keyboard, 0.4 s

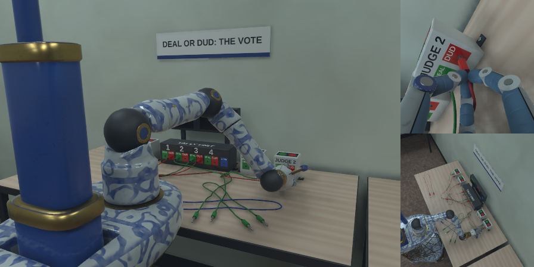R 331 448 1231, 43 26 87, -11 97 -24, 1, tips 0 -8 145, 8 5 145, -8 4 145. Base. Camera 489, 0 21 98, 100 2 0

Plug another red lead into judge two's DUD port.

> d6 r1 w15 x1 index -1 0 0 B 0 0 -0.1
